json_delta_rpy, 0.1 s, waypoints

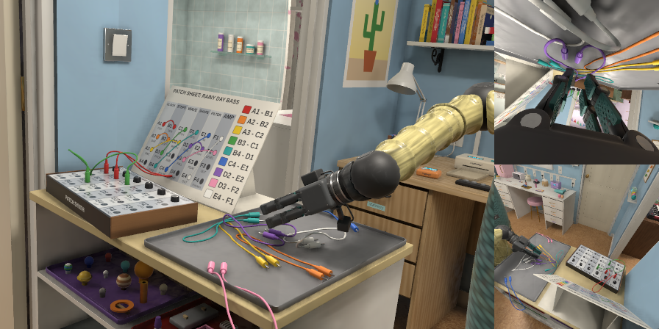R 634 -63 888, 83 19 -53, -21 98 1, 22. Base. Camera -20 678 1217, 69 -68 -23, -69 -72 8

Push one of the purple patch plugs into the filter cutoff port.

{"arm": {"position": {"x": -1.0, "y": -1.1, "z": -4.6}, "rotation": {"roll": -0.4, "pitch": 0.4, "yaw": 0.2}}, "base": {"forward": -0.2, "left": 0.0, "turn_left": 0.0}}
